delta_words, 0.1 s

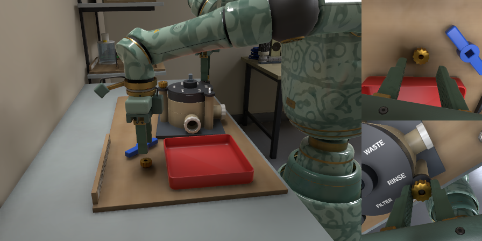R 75 218 929, 0 100 0, 25 0 97, 27. L -87 298 607, 0 100 2, 8 -2 100, 44. Base. Camera 372, -1 37 93, 100 2 0

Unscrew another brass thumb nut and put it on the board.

R left 1 down 1 ccw 27 close 27 L right 0 B500500500
